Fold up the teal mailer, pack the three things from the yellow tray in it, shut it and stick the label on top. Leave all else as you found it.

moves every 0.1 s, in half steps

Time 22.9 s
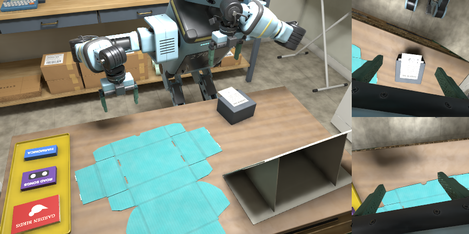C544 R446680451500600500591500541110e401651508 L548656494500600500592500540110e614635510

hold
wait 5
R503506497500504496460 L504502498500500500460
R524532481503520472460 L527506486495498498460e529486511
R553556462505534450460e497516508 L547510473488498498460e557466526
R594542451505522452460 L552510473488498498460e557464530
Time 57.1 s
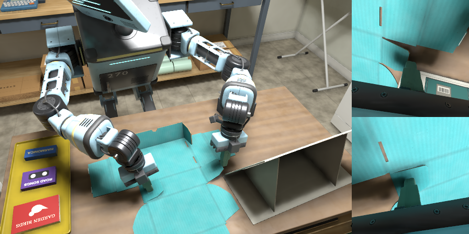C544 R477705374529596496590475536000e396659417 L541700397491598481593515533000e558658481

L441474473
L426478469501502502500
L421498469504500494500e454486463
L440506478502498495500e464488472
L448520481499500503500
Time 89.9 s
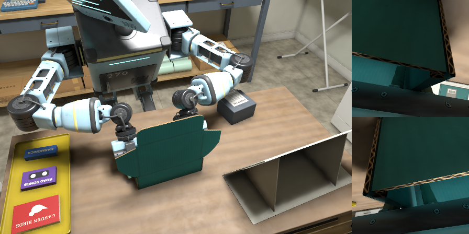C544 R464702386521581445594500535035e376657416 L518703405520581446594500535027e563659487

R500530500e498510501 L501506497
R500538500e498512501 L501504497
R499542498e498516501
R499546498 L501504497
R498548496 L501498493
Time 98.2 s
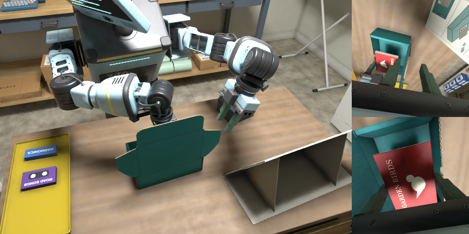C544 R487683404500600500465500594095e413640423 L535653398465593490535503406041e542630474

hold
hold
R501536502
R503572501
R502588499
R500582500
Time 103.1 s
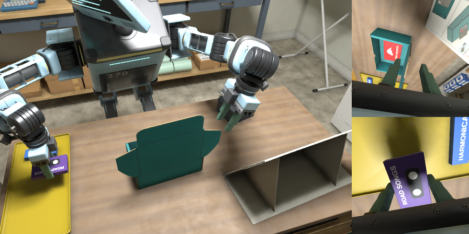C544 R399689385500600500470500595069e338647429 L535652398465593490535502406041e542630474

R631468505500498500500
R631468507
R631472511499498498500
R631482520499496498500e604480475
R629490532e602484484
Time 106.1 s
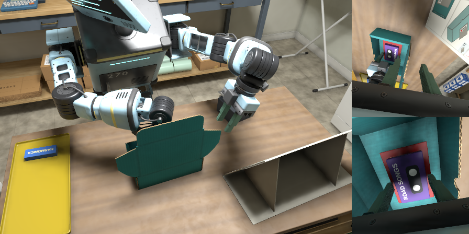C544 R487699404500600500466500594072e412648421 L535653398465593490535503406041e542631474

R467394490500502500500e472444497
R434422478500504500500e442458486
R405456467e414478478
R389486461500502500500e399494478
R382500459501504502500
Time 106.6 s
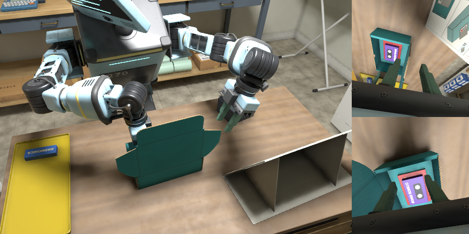C544 R465681396500600499468501595059e394639418 L535653398465593490535502406041e542631474

R383500461
R383504470502502499500
R379506482500504500500e388508507
R380510504e385508517
R381512523501502502500e383514526
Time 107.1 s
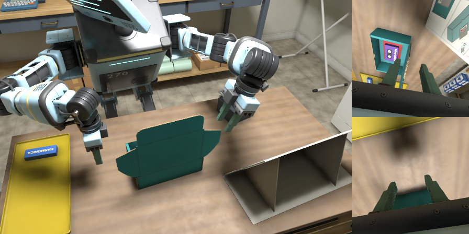C544 R431682393500600499471501596059e364642419 L535653398465593490535503406041e542631474

R382514535503504501500e389512535
R384516539
R384518539500502500500
R384520539501504502500
R384516539
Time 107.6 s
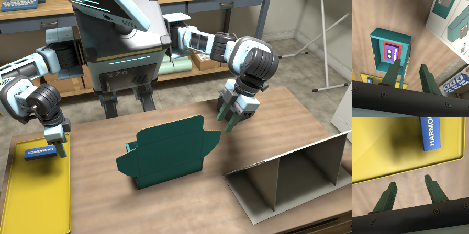C544 R399687404500600499474501597059e333647433 L535653398465593490535503406041e543630474

R384516539503502501500
R384516539502504499500
R391516536
R433510522
R479502507
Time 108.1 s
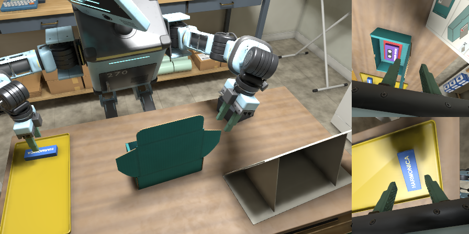C544 R374690413501600500476500597059e312650455 L535652398465593490535502406041e543630474

R502500499501500502500
hold
R500508500
R497544499
R497576497
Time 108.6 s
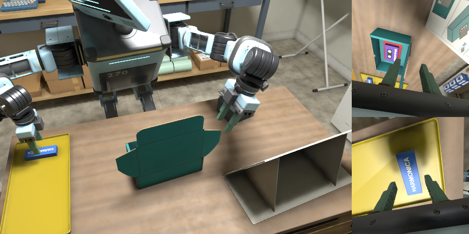C544 R374697412500600500476500597059e312651455 L535653398465593490535503406041e543630474

R497568497
R500542500500500500478
R501518502
R500506500
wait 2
R500500500500500500496
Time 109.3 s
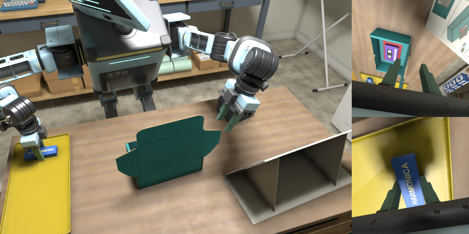C544 R374705412500600500476500597040e311653456 L535653398465593490535503406041e543630474

hold
hold
R519450494500498500500
R542406486500496500500
R576418469
R604454453500498500500e580484407
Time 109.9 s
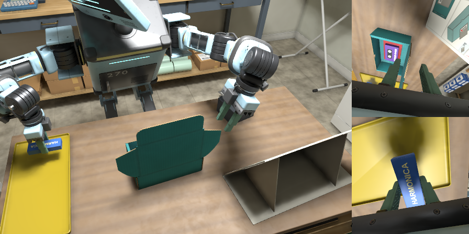C544 R386690407500600500474500597040e318651447 L535653398466593490535502406041e543630474

R618470445500496500500e595478407
R620474444
R619476447497496499500
R619476447
R621476448500496500500
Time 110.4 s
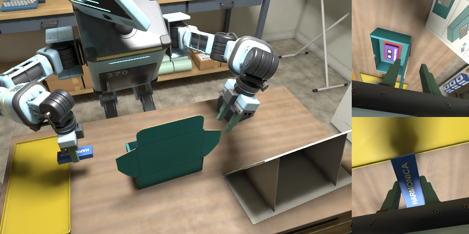C544 R419683392500600500471499596040e347646424 L535653398466593490535503406041e543630474

R623478458
R625486487497496499500e616480472
R627494517e602486484
R626496535497498499500e607488491
R626498539500496500500e607494500
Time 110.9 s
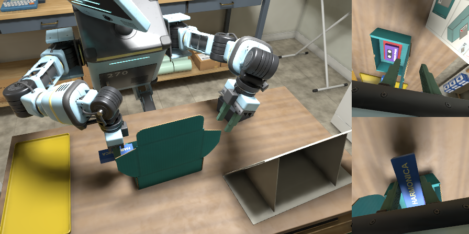C544 R454680393499600500468500595040e380642417 L535652398466593490535502406041e543630474

R627500541e614494507
R626508544500496500500e614496516
R625510542499496498500e615498524
R615516540e603502532
R569510525499498498500
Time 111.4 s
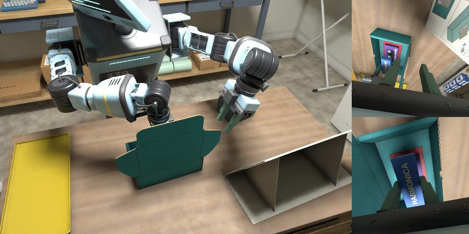C544 R487683404499600500465500594040e411641422 L535653398465593490535503406041e543630474

R521502508
hold
hold
hold
hold
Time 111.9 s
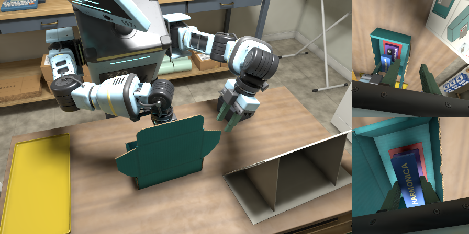C544 R487683404500600500465500594040e414641423 L535653398465593490535503406041e543630474

R499546498
R499588498
R500578500
R500544500500500500513
R500518500
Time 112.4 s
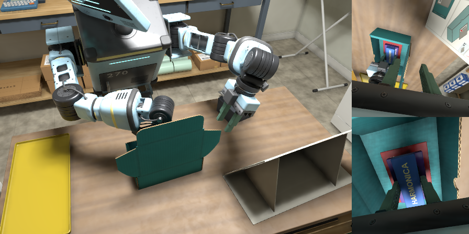C544 R487699404500600500465500594049e413650422 L535653398465593490535503406041e543630474

R500506500
hold
hold
hold
R500448500
R499396498497500499503e502442506
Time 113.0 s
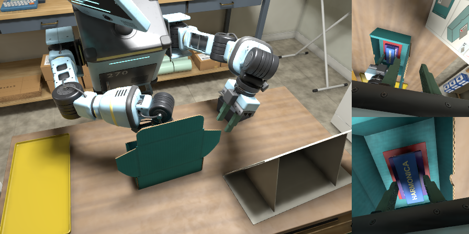C544 R487691404500600500465500594053e413648422 L535653398465593490535503406041e543630474

R491380493489500496500e488428503
R481388486482500493500e476432500
R476390480479500492500
R478390479479500492500
R479390481479500492500
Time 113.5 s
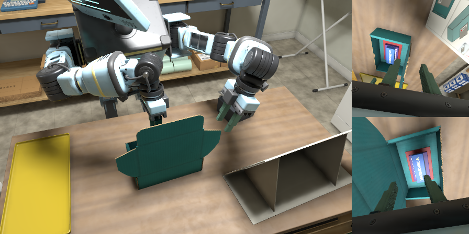C544 R483663400506599484465517592056e407630423 L535653398465593490535503406041e543630474

R479390481477500492500
R477392473477500492500e478440516
R484398459477500492500e485446520
R497426427476500491500e502466514
R508464407479500492495e515490509
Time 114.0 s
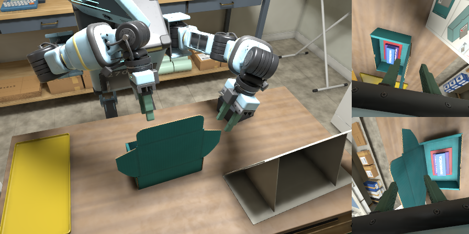C544 R479635386515591461468541585056e403617427 L535652398465593490535502406041e543630474

R511512424484500494500e505514496
R511550454488500497500e491532484
R508566468489500496500e484538478
R507564475489500496478e481532482
R501540491476500491500e457524481
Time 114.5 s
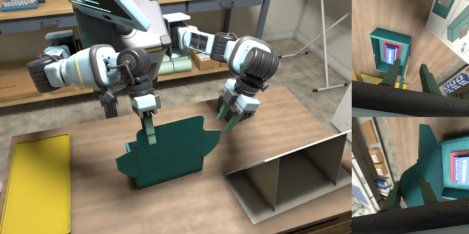C544 R481646375518586452470551581036e401623423 L535653398465593490535503406041e543630474

R495518513461500486500
R491512524456500484500
R491516524455500482490
R493520518448500481490e456510493
R492518517440500478491e463506496
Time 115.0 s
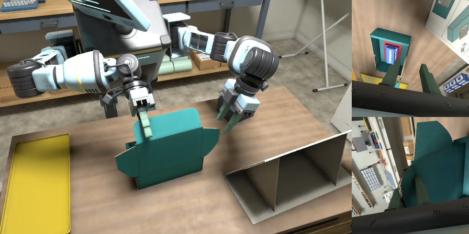C544 R478649381530550419482587546021e386626420 L535653398465593490535503406041e543630474

R493516518435500476490
R494514516435500476490
R497506512440500478497
R499506507443500479500
R499504507443500479500e523536492
